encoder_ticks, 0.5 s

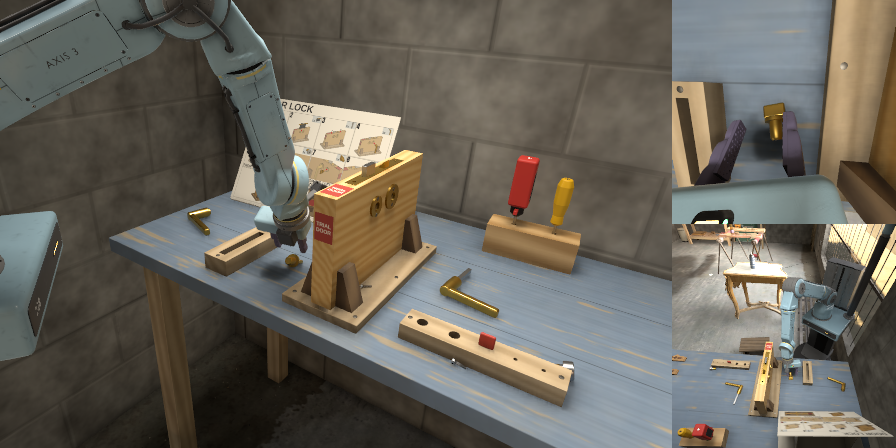R joints 10 56 19 106 78 6 51, 617 96 51, 31 34 -89, 73 -68 -1, 45. Torso joints 577. Base. Camera 353 -684 486, 36 83 -42, 92 -38 5
2163,2689,2261,3251,2934,2119,2626,45,577,0,0,2048

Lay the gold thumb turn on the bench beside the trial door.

2267,2794,2421,3220,2931,1964,2607,45,577,0,0,2048
